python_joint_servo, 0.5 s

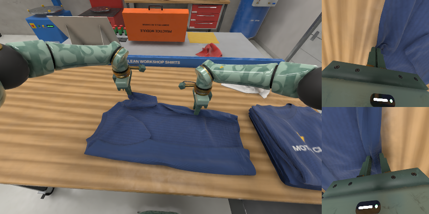R joints 98 21 -113 71 -105 82 -66, 572 -148 849, -3 0 -100, 100 0 -3, 24. L joints 104 24 -116 67 -103 75 -66, 633 187 900, 15 -1 -99, -99 -4 -15, 2. Torso joints 299. Base. Head 3 49. Camera 160 4 1332, 66 3 -75, 5 -100 0
right.servo_j([1.710, 0.367, -1.969, 1.232, -1.836, 1.429, -1.148])
right.gripper.move(0.024)
left.servo_j([1.821, 0.410, -2.018, 1.170, -1.793, 1.315, -1.161])
left.gripper.move(0.002)
torso.move(0.299)
base.move(0.000, 0.000, 0.000)
head.move(0.049, 0.850)

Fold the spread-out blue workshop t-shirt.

right.servo_j([1.768, 0.392, -1.966, 1.262, -1.825, 1.470, -1.169])
right.gripper.move(0.032)
left.servo_j([1.857, 0.406, -2.008, 1.181, -1.842, 1.268, -1.104])
left.gripper.move(0.000)
